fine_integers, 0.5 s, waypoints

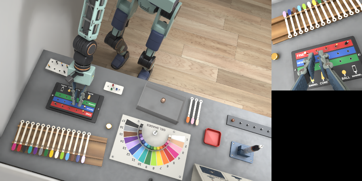R 696 50 78, 48 14 -87, 29 -96 1, 13. Base. Camera 942 356 1161, -37 -10 -92, -53 84 11
69637,4982,7826,-29395,-4397,-7857,1304,0,0,0

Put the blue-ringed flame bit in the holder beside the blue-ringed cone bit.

62854,-351,9490,-29641,-3799,-7810,1300,-9,0,0
